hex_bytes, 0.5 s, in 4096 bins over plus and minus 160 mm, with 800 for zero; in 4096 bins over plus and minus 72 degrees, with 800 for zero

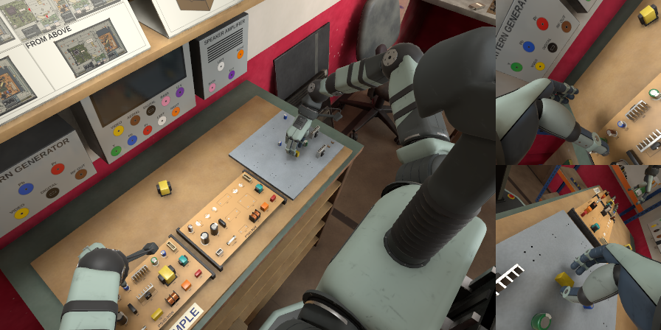R 184 851 760, 0 100 -1, -66 0 -75, 30, tips 12 18 104, 19 60 105, 5 61 105, -8 33 55. L -288 747 301, 0 100 0, 75 0 -66, 81, tips 13 10 103, 18 -89 104, 3 -89 105, -11 -90 102. Base. Camera 904, 2 78 63, 100 -3 0

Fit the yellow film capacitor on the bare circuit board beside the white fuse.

7FF8068AF800802809D7180284D8008007B380080079E801800800800800800800800800800000800800800800800800800800800800800800800800800
